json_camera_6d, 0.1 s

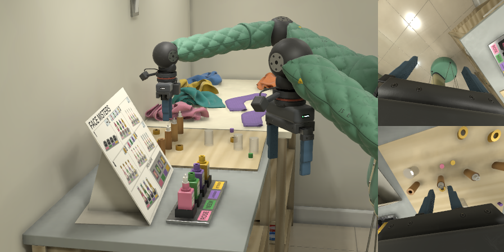R -73 -34 2136, 2 96 26, 20 -26 94, 32. L 204 71 1297, 1 97 26, -41 -23 88, 110. Camera 642, -1 -97 -26
{"right": {"position": [-0.073, -0.034, 2.136], "rotation": [-0.979, -0.038, 0.200, 0.203, -0.262, 0.944], "gripper": 0.032}, "left": {"position": [0.204, 0.071, 1.297], "rotation": [-0.912, 0.118, -0.394, -0.411, -0.230, 0.882], "gripper": 0.110}}

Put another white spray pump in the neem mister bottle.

{"right": {"position": [-0.072, -0.022, 2.138], "rotation": [-0.979, -0.038, 0.200, 0.203, -0.260, 0.944], "gripper": 0.032}, "left": {"position": [0.204, 0.071, 1.297], "rotation": [-0.912, 0.118, -0.393, -0.410, -0.230, 0.882], "gripper": 0.110}}
